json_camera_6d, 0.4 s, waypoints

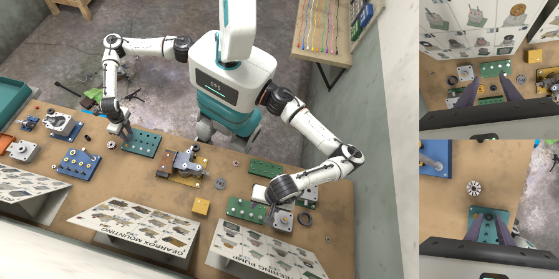R -414 -17 1179, -2 47 88, 27 -85 46, 37. L 197 254 864, -2 47 88, -96 -24 11, 60. Base. Camera 1090, 2 -47 -88
{"right": {"position": [-0.414, -0.017, 1.179], "rotation": [-0.964, -0.245, 0.108, 0.267, -0.849, 0.456], "gripper": 0.037}, "left": {"position": [0.197, 0.254, 0.864], "rotation": [-0.266, 0.847, -0.460, -0.964, -0.244, 0.107], "gripper": 0.060}, "base": [0.000, 0.000, 0.000]}

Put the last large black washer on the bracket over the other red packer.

{"right": {"position": [-0.414, -0.014, 1.184], "rotation": [-0.963, -0.245, 0.109, 0.267, -0.848, 0.458], "gripper": 0.037}, "left": {"position": [0.197, 0.254, 0.864], "rotation": [-0.266, 0.848, -0.460, -0.964, -0.244, 0.108], "gripper": 0.060}, "base": [0.000, 0.000, 0.000]}
